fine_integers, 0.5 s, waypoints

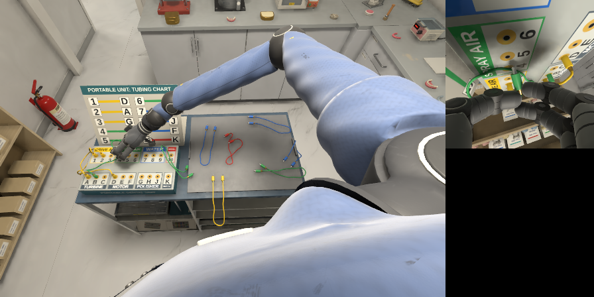R 740 180 110, 12 80 -59, -88 36 31, 0, tips 0 -9 160, 15 12 160, -15 4 160. Base. Head -25 58. Camera 120 -34 900, 47 -22 -85, -43 -90 0
74025,18011,11012,-11735,20798,9642,0,0,-908,15957,1517,1161,16020,-1517,417,16034,0,0,0,-4414,10167

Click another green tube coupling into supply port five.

73185,16983,12709,-15209,19664,7621,0,0,-464,15655,1517,794,15827,-1517,46,15837,5,6,8,-4394,10165
